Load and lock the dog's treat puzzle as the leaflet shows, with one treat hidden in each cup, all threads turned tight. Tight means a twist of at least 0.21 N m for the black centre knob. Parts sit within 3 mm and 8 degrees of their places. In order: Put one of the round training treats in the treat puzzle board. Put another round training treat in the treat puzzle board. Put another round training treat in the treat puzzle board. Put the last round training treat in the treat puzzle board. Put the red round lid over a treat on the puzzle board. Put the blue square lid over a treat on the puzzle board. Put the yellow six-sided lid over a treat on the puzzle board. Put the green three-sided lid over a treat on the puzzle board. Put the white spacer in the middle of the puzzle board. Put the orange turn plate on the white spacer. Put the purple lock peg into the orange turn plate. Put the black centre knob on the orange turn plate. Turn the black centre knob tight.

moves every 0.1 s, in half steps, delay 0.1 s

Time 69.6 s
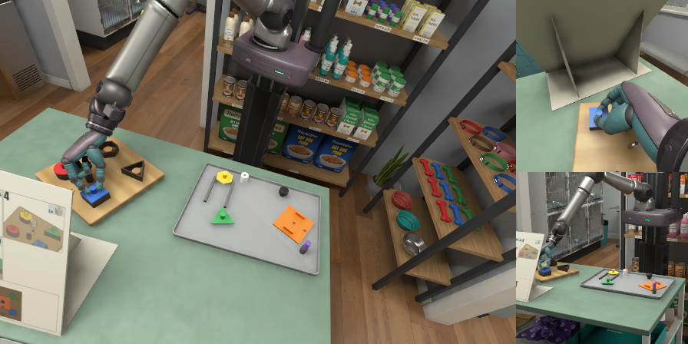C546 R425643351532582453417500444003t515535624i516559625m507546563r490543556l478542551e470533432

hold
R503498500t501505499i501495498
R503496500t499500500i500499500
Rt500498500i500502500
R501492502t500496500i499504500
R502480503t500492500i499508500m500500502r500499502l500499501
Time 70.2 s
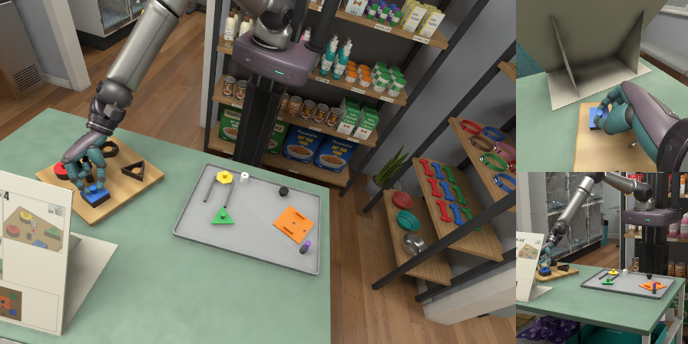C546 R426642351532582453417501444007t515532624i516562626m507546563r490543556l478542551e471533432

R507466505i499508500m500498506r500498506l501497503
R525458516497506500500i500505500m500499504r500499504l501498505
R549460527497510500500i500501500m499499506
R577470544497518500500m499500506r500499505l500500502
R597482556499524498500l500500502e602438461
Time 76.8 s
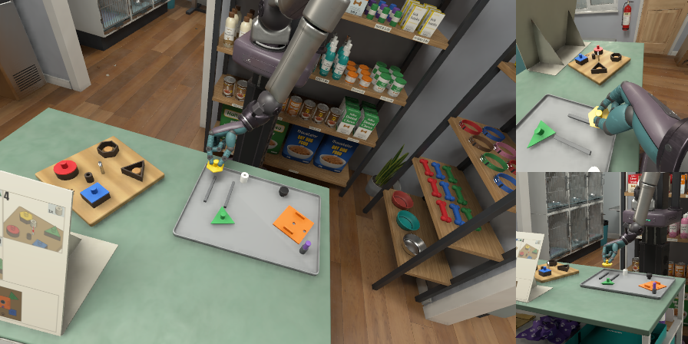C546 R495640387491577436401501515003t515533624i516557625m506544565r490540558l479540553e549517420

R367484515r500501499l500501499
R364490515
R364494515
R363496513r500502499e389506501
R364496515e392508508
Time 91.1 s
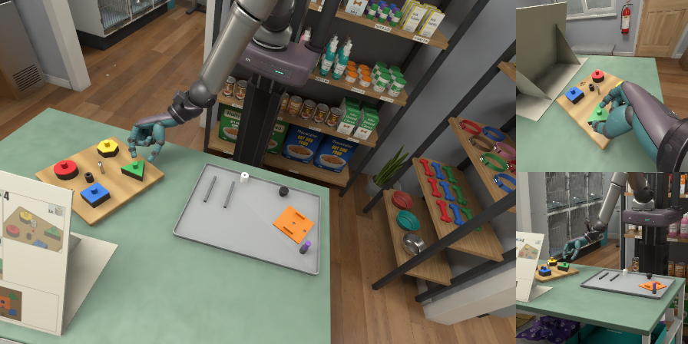C546 R452635379488574434402500517018t515524624i515570625m507544571r490540562l479539558e519517417

R621498537502494499500i500499500r500500502
R625504539502494499500m500500502r500500502
R625504539502494499500m500500502r500500502
R625504539500494500500
R625504539502494499500
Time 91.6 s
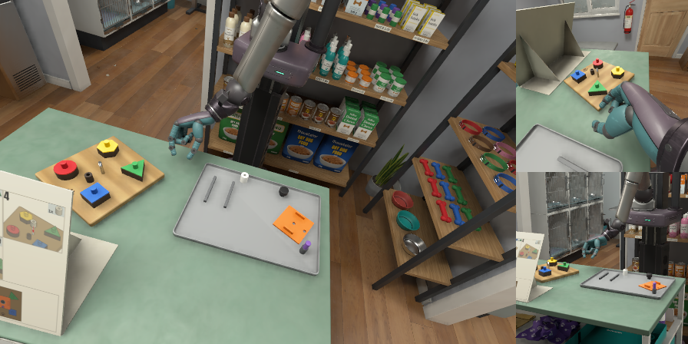C546 R475635386491575434401500514017t515524624i515569625m506544573r490540565l478539559e533515418

R625506539503494500500e592500520
R625506539503494500500e593500524
R621508537503494500500e589502526
R615510537502494499500
R602512532502494499500
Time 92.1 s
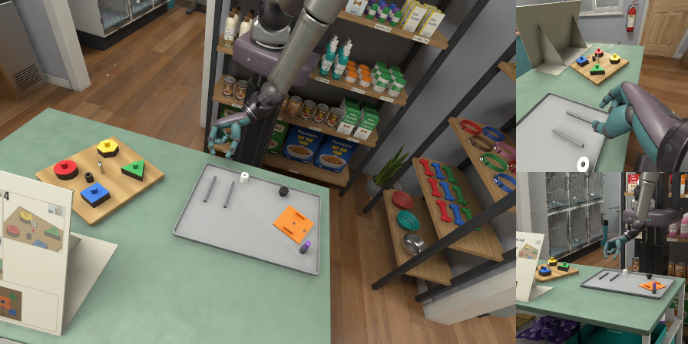C546 R505637394494576435400500509017t515524624i515569625m506544574r490540566l478539559e555514424

R588514528500494500500
R566518522
R548520516500498500500
R526516510
hold
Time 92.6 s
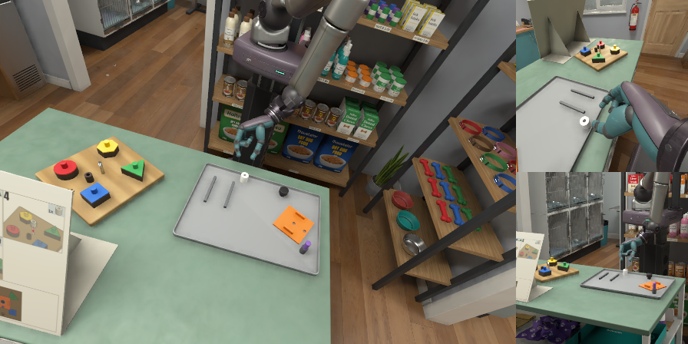C546 R520640398496576435400499506017t515524624i515569625m506544574r490540566l478539559e563517426

hold
hold
R499506488t500496500i500504500
R497514477
R496522465t500497500
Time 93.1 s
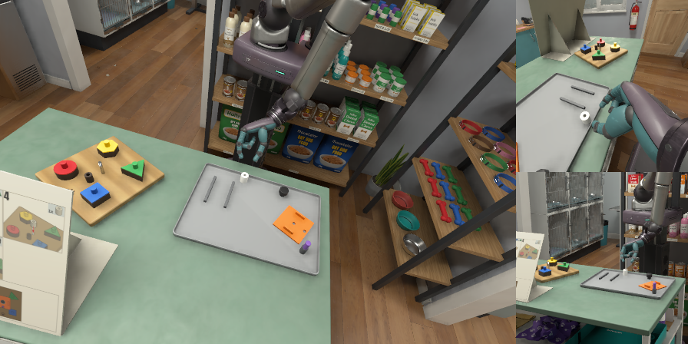C546 R522642398496576436400500506020t515522624i515571625m506544574r490540566l478539559e564518425

R495526461
R496528462500498497500
R498526468
R497526477
R498522484500500500500
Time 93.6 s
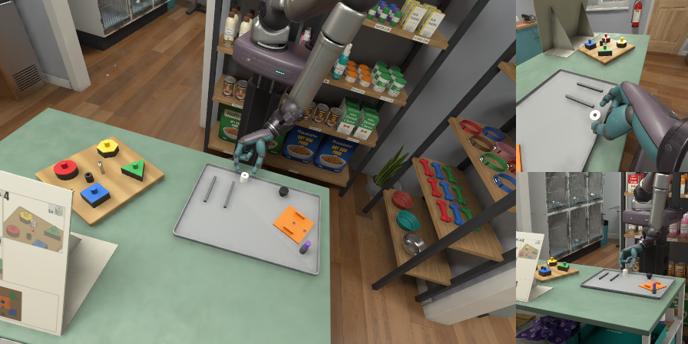C546 R521648389497577436400501505023t515521624i515573625m506544574r490540566l478539559e562524421

R497520490
R498514494
R499510498
hold
hold
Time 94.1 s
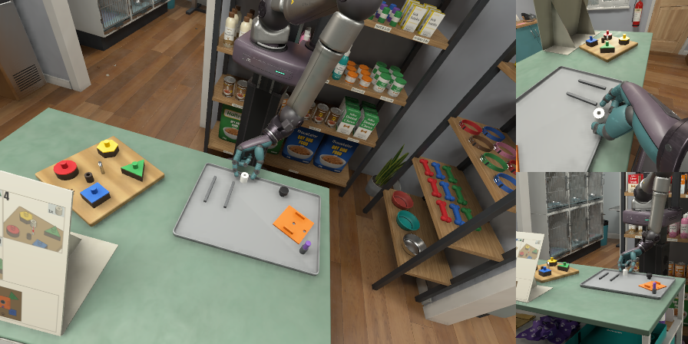C546 R521651388497577436400500506023t515521624i515573625m506544574r490540566l478539559e562527419

hold
Rt500506500i500496500
hold
Rt500505500i500496500
Rt500504500i500496500
Rt500504500i500496500
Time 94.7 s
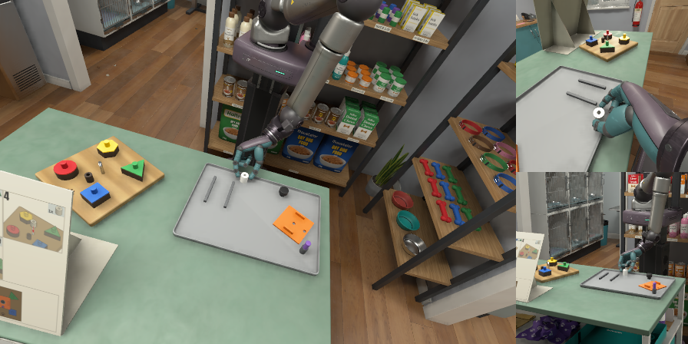C546 R521651388497577436400500506014t515527624i516568625m506544574r490540566l478539559e562527419

Rt500504500i500496500
Rt500504500i500496500
R498498501t500499500i499500500
Rt500504499i500496499r500500499
Rt501508497i501492497m500499497r500500497l501500498
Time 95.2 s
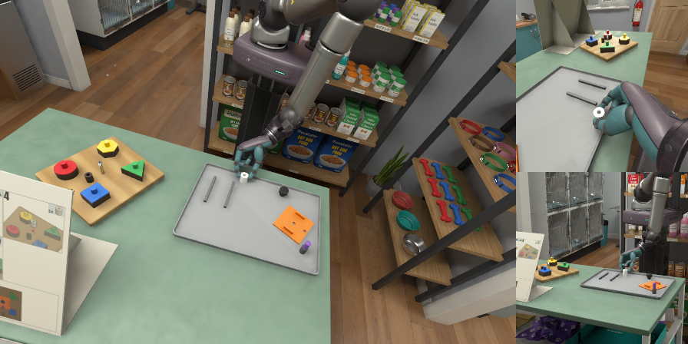C546 R521651388497577436400500506011t515529625i515566626m506544574r490540566l478539559e562527419

R500496503t501511497i502489497m500500497
R500486503m500500497r500500497l501500497
R498474504m500500497r500500497
R494456502500502500500m500500497r500500497l500500498
R483444501500504500500t501510497m500500497r500500497l500500498e488446527
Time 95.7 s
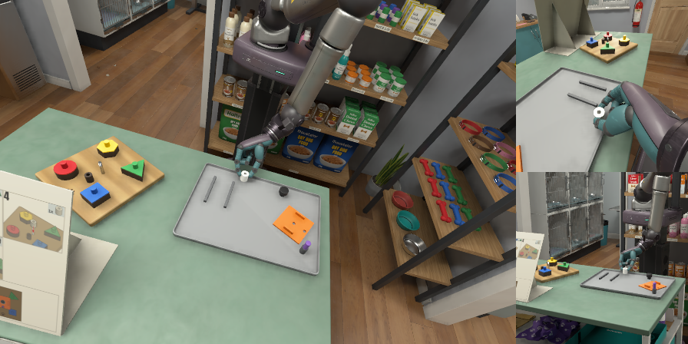C546 R521649388497577436400500506008t515531624i516564625m506544569r490540561l479539556e562525420

R463434496500510500500
R438432493500514500500m500500497r500501497l500501498
R412438488500518500500
R389448485500518500500m500500497l500501498
R375462484498520501500
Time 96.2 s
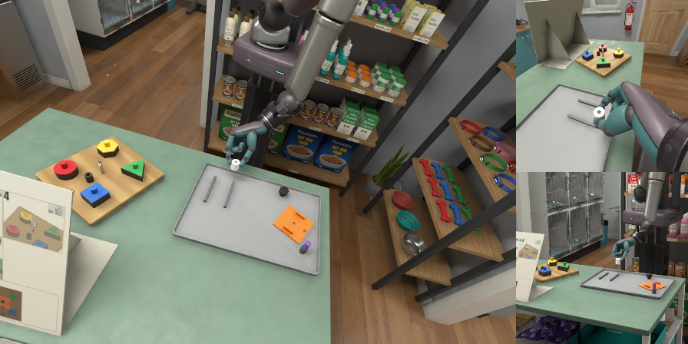C546 R510636386491577437401500514008t515532624i516564625m506544565r490541558l479540553e556513425

R368472481498520501500m500501498r499501499l500501498
R366480481498520501500
R364486482500518500500e440504481
R364490482500518500500r500502499
R364494482500518500500
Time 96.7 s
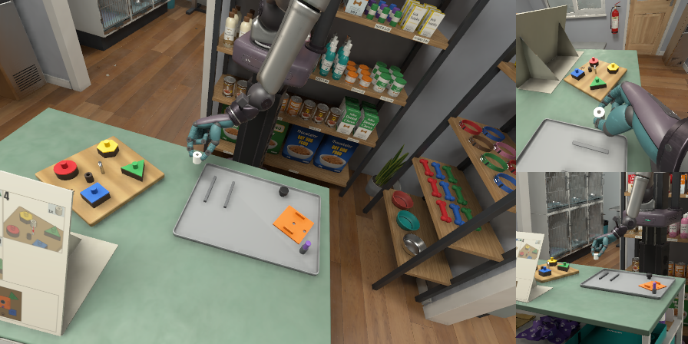C546 R482631381482577438404500528008t515532624i516564625m506545563r490542557l478542551e542510423

R364494482500520500500
R363494481498520501500
R363494481498520501500
R364496482500520500500
R367496482500520500500
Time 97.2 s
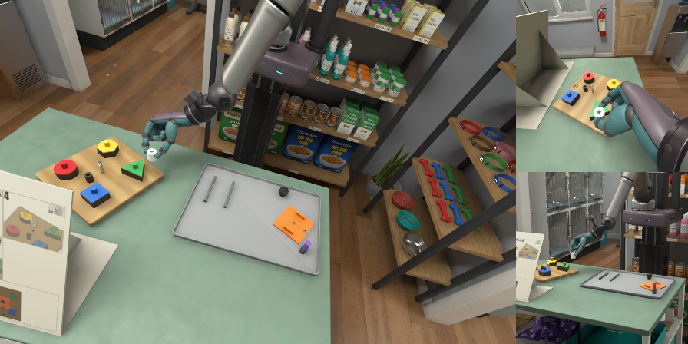C546 R453630377473576441409500541008t515532624i516564625m506545563r490543556l478542551e529514418

R371498482500518500500
R384502485498518501500
R400506487498518501500
R424512491500514500500e447534491
R445516495e461530492
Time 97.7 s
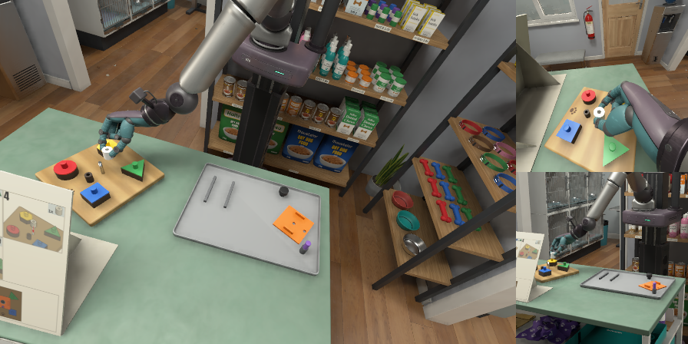C546 R426631373465576446416500554008t515532624i516564625m506545563r490543556l478542551e513522415

R469514499
R486508501
hold
hold
Rt502509498
hold
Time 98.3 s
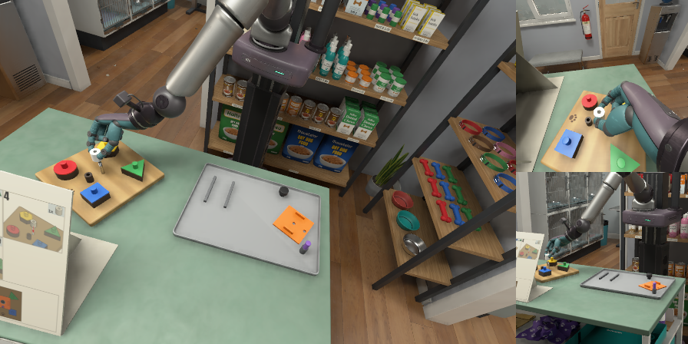C546 R422633372465577446416500555008t515532624i516564625m506545563r490543556l478542551e510525414

hold
hold
R501498502
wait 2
R502502503
R505504503
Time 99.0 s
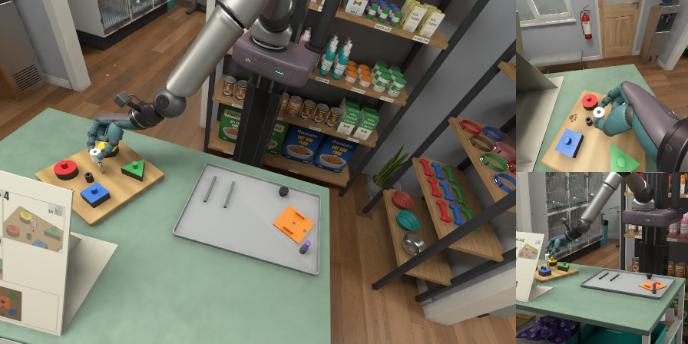C546 R422633372465577446416500555008t516531624i516564625m506545563r490543556l478542551e510525414

R508508501
R507510502
R504514502
R501514502
R500514503499500498500
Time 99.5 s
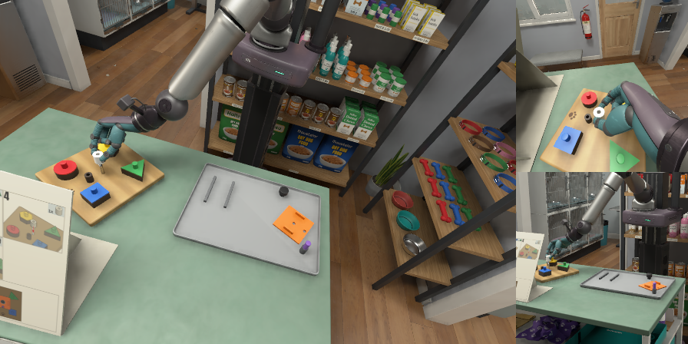C546 R423635372465576446416500555008t516531624i516564625m506545563r490543556l478542551e511526414

R500514503
R500516503
R500518503
R500514500
R501512502
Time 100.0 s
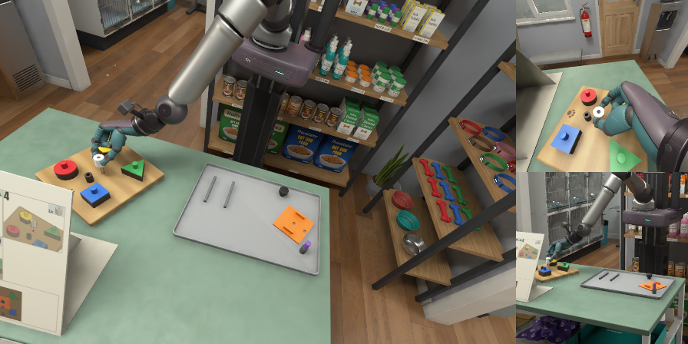C546 R423638372465577446417501555008t516531624i516564625m506545563r490543556l478542551e510529412

R501512502
R501514502
R501514502
R502514503
R502514503
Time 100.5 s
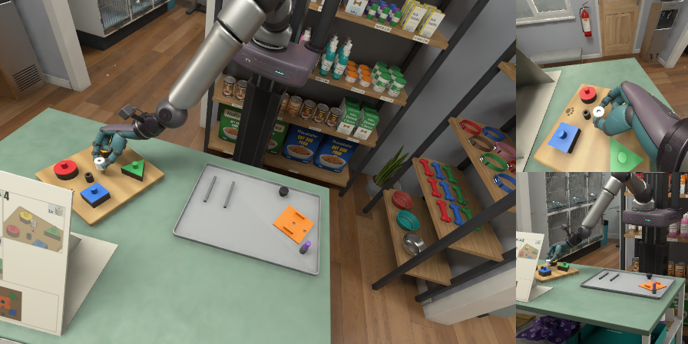C546 R423642372465576446416501555008t516532624i516565625m506545563r490543556l478542551e510532411

R502514503
R501514502
R501514502
R501514502
R501514502
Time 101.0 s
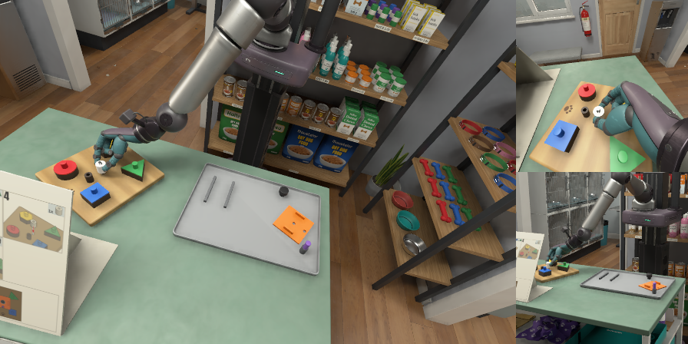C546 R423645372465576446416501555008t517532624i516565625m506545563r490543556l478542551e510534411

R501514502
R501510502
R502506503
Rt499508498i501489497
hold
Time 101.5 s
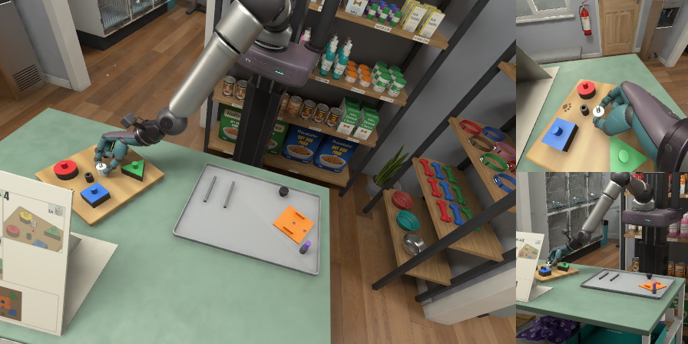C546 R423647372465576446416501555008t517532624i516565625m506545563r490543556l478542551e510537410

hold
Rt500504499i501494499
R501498502t500501500i500499500
R500496503t500498500i500502500
R500492503t500496500i500503500
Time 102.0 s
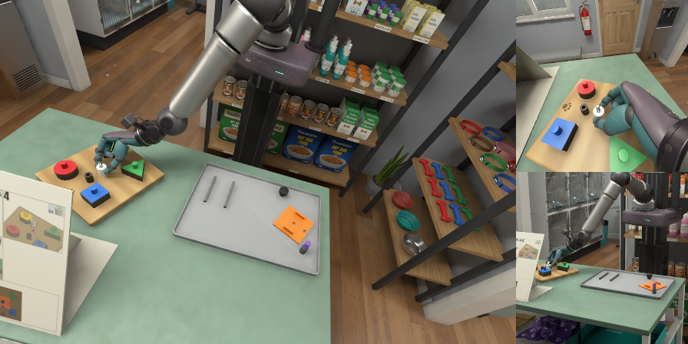C546 R423647372465576446416501555009t516532624i516567626m506545563r490543556l478542551e510537410

R500478503t500488500i500508500m500499502r500499502l500499501
R502462503t500478500i500521499m500499506r500498504l500499504
R511440501500492500500t499471500i499527499r500497505l501498504e524454511
R526424500498482501500t499478500i499519500m500500506r500499506l500500504e542442515
R554418498500470500500m500500506l500500502
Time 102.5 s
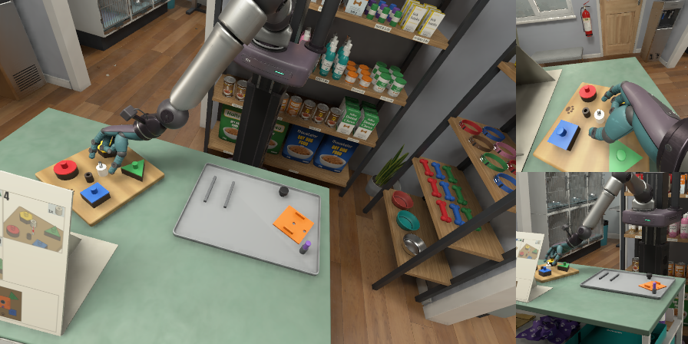C546 R424640372466576445415501553048t515505625i515592625m506544569r490540561l478540555e511532411

R582422497500464500500i500501500r500501503l500500502
R606440496500460500500r500500502
R621458492500458500500r500500502l500500502
R631478489500456500500
R634490486500454500500
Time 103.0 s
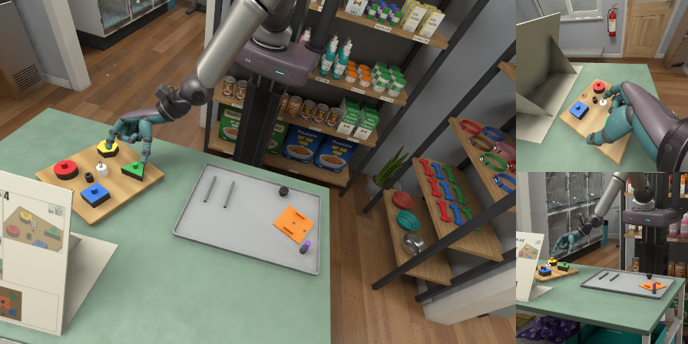C546 R444627370482577438404500529057t515498624i515596625m506544574r490541565l478540558e519515418

R635500488499454498500l501500501
R635506488499454498500
R635510488499456498500r500499500
R634514486500456500500l500499501
R634518486500456500500
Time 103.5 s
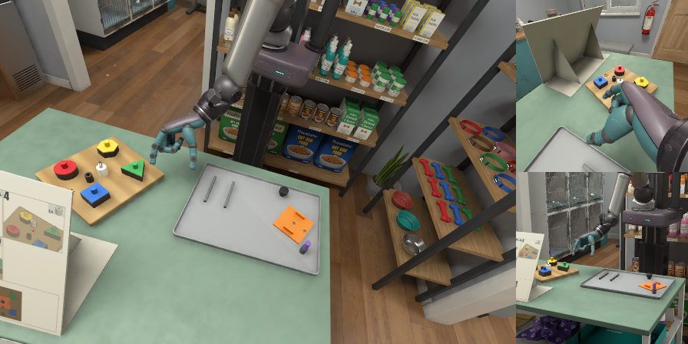C546 R474628367503577436400500496057t515498624i515596625m506544574r490540566l479540559e520507424

R633520488500456500500
R633520488499456498500
R633520488499456498500e526514487
R633522488499456498500
R633522488500456500500
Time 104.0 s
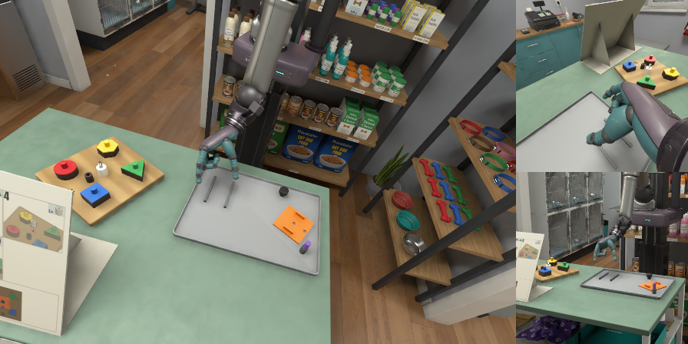C546 R506632363525577441407500462057t515498624i515596625m506544574r490540566l478539560e526509422

R631520486500456500500
R633520485500456500500
R629520486499456498500
R627522487499456498500
R613524488499458498500e520528484
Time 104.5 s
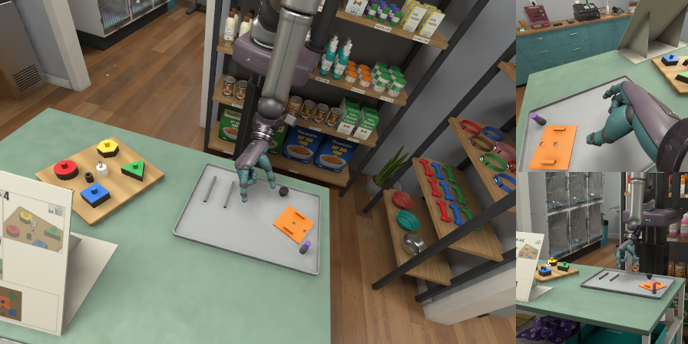C546 R532637361540577450422500437057t515498624i515596625m506544574r490540566l478539560e531512420

R595524489500460500500e518528484
R572528494500470500500
R550526496500480500500
R527520499
hold
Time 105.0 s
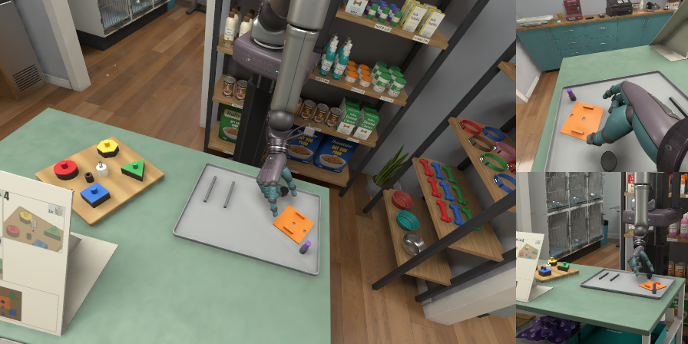C546 R550643359551577461439500421057t515498624i515596625m506544574r490540566l478539560e535519416

R502502503
hold
hold
R508506494
R517514486
R527520479
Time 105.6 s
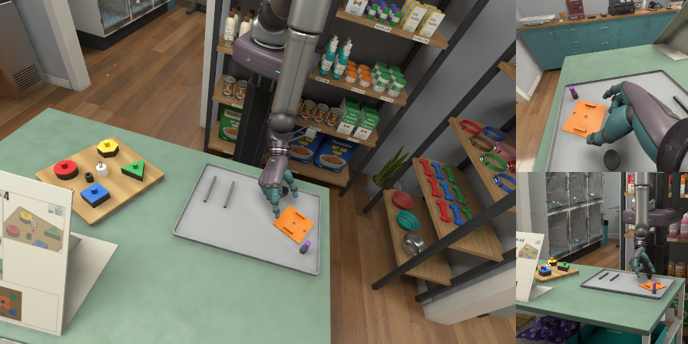C546 R551644358551577461439500420057t515498624i515596625m506544574r490540566l478539560e536521415

R530524477
R530526479
R524526481
R519524488
R514520492
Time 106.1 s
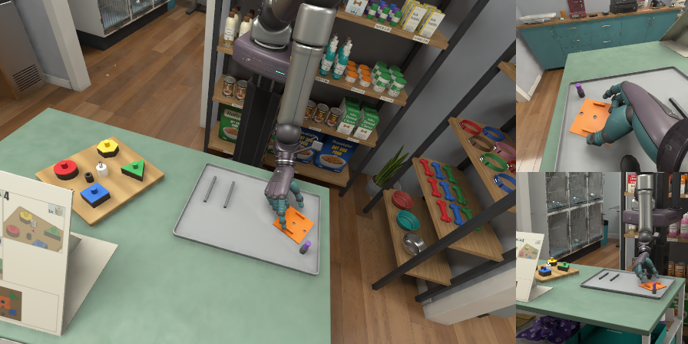C546 R557650353551577461439500420057t515498624i515596625m506544574r490540566l478539560e540527413

R509518495
R506514498
hold
hold
R498500501
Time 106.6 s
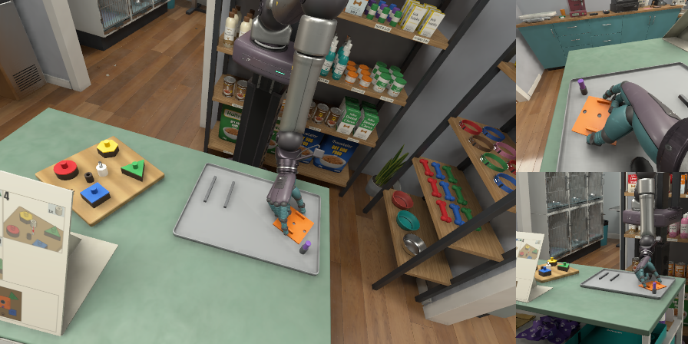C546 R559653352551577461439500420057t515498624i515596625m506544574r490540566l478539560e541530411

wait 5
R497496502
hold
hold
hold
hold
Rt500505500i500495500
hold
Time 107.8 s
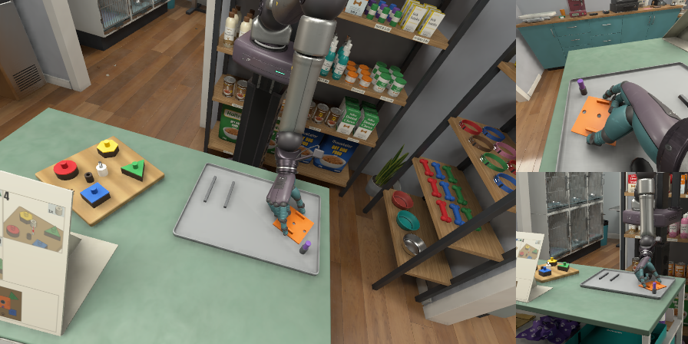C546 R559653352551577461439500421055t515499624i515594625m506544574r490540566l478539560e541530411

Rt500505500i500495500
Rt500504500i500495500
Rt500504500i500495500
Rt500502500i500498500
Rt500508500i500493500m500500499r500501499l501500499
Rt501514500i501487500m500500497r500500497l501500497
R500492503t501515500i501485500
R500480503t500516500i501483500m500500497r500500497l501500497
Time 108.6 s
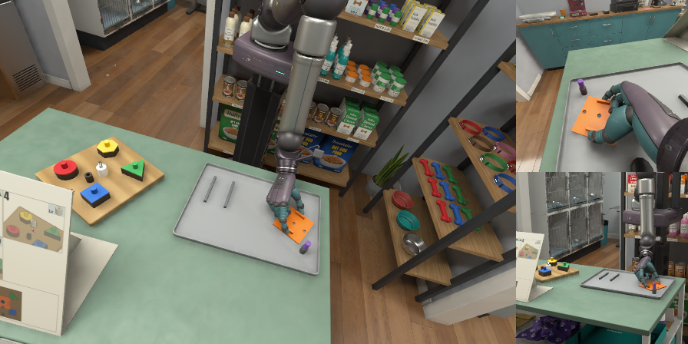C546 R559653352551577461439500421048t515504624i515589625m506544571r490540563l479539557e541529411

R497462502m500500497r500500497l501501497
R492446503499504498500m500500497r500500497
R475434507499512498500m500500497r500500497l500500498
R451428513500522500500m500500497r500501497l500500498
R424432516500532500500e502438539
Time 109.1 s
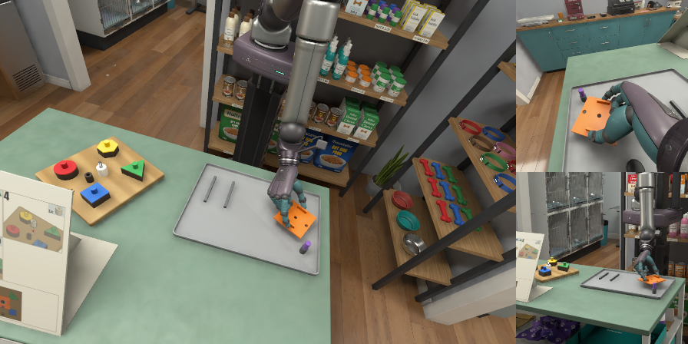C546 R555642352549576458435500424048t515504624i515589625m506544567r490540559l479540553e540520416

R399440521500538500500m500500497r500501498l500501498
R380454525498542501500
R370466526498542501500
R365478525500542500500m500501498r499501499l500501499
R362486525500542500500
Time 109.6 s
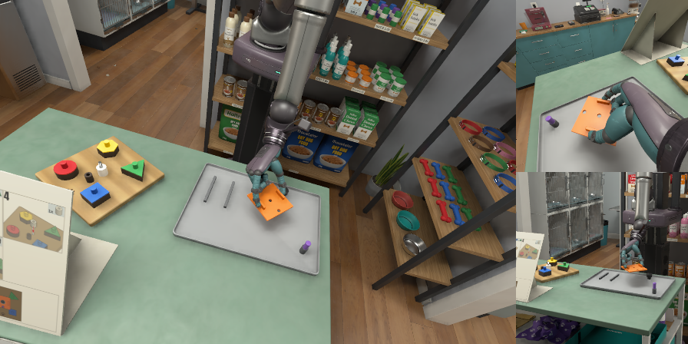C546 R531633356535576445416500446048t515504624i515589625m506544563r490541557l479541551e536511422

R362492525500542500500
R363494526500542500500r500502499
R363496526500542500500e476502496
R363496526500544500500e478504494
R363496526498544501500
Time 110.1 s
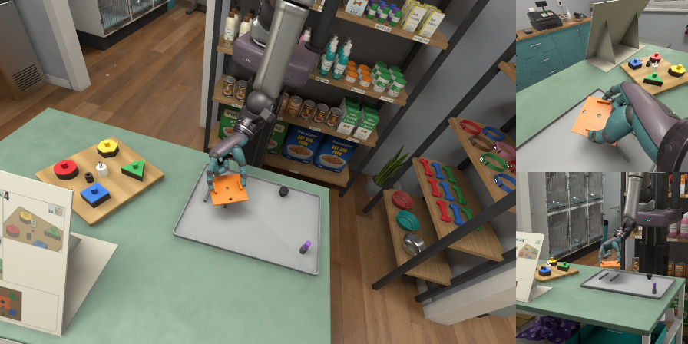C546 R501632361517576438403500474048t515504624i515589625m506545562r490543556l478542551e529510422

R365496525498544501500
R363496523500542500500
R363496523500542500500
R363496523501542502500
R363496523501542502500
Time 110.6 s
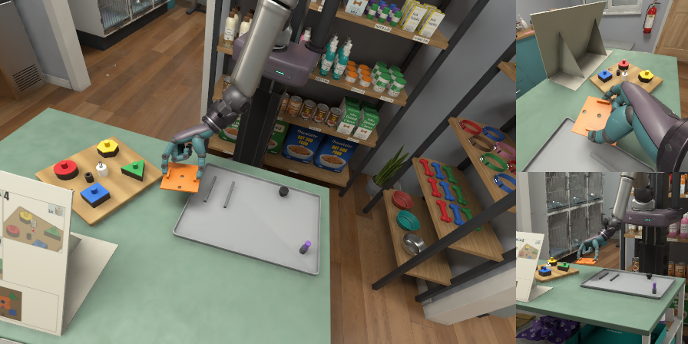C546 R474632365499576435400500502048t515504624i515589625m506545562r490543556l478542551e524511421

R365496522500542500500
R363496523500542500500
R365496522500542500500
R366498521500544500500
R377500518498542501500
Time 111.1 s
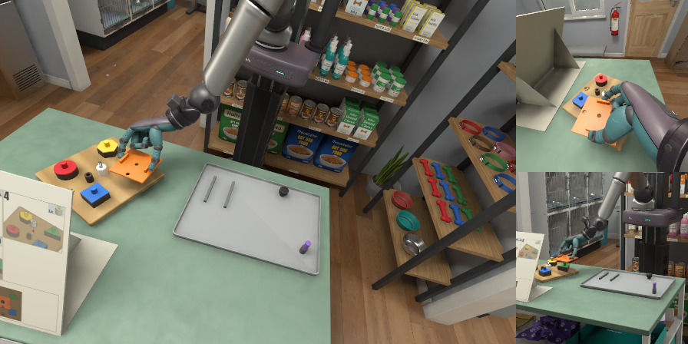C546 R445631369479576439405500533048t515504624i515589625m506545562r490543556l478542551e519516418

R391504517498540501500
R413512515500534500500
R433518515500526500500
R457518511
R479512506
